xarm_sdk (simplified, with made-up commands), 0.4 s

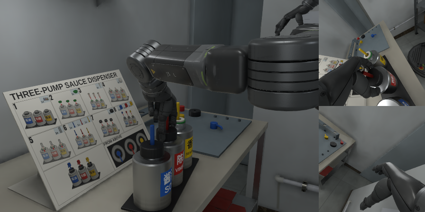R 629 -315 370, 0 0 -100, 83 56 0, 96, tips 15 -12 123, 21 106 124, 4 106 125, -13 107 122, -28 104 102. L 186 511 147, 0 0 -100, -79 61 0, 60, tips 15 -9 124, 24 -84 126, 7 -84 125, -10 -40 66, -21 -39 60. Base. Camera -483 796 421, 89 -36 -27, -37 -93 0
right.set_servo_cartesian([628.9, -315.3, 370.3, 179.9, 0.2, 124.1])
right.set_gripper_position(850)
right.move_thumb(14.9, -12.1, 123.1)
right.move_index(21.1, 105.7, 124.2)
right.move_middle(4.0, 106.3, 125.3)
right.move_ring(-12.5, 106.7, 121.6)
right.move_little(-28.2, 104.4, 102.2)
left.set_servo_cartesian([185.8, 511.1, 147.4, 179.8, 0.0, -127.4])
left.set_gripper_position(530)
left.move_thumb(15.1, -9.4, 124.5)
left.move_index(23.7, -84.1, 125.5)
left.move_middle(6.7, -84.4, 124.9)
left.move_ring(-9.5, -39.7, 66.3)
left.move_little(-21.3, -39.1, 60.0)
base.move(0.0, 0.0, 0.0)

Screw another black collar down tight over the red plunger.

right.set_servo_cartesian([628.7, -315.6, 370.3, 179.9, 0.1, 124.1])
right.move_thumb(14.9, -12.0, 123.1)
left.set_servo_cartesian([185.9, 510.5, 146.7, 179.9, 0.0, -129.8])
left.set_gripper_position(443)
left.move_thumb(15.2, -16.6, 124.5)
left.move_index(23.8, -82.6, 125.6)
left.move_middle(6.6, -82.7, 125.1)
left.move_ring(-9.5, -39.6, 66.2)
left.move_little(-20.9, -38.4, 59.6)
base.move(0.0, -0.1, 0.0)
